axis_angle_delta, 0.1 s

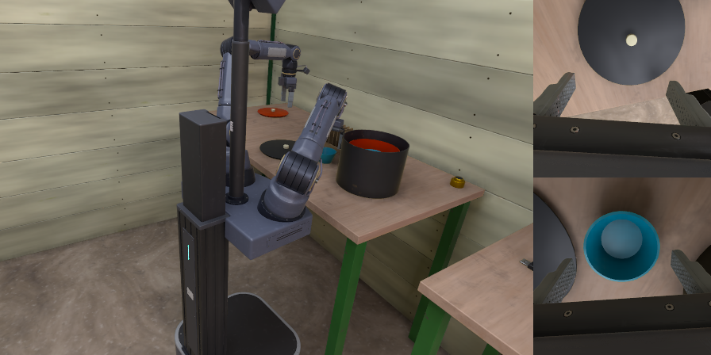R 561 120 93, 0 0 -100, 34 -94 0, 110. L 483 339 245, 0 0 -100, -43 -90 0, 105. Base. Camera -677 -932 681, 58 69 -44, 78 -62 6

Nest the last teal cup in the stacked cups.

right position: -0.1 0.0 -0.3
left position: 0.0 0.0 0.0
base: 0.0 0.0 0.0
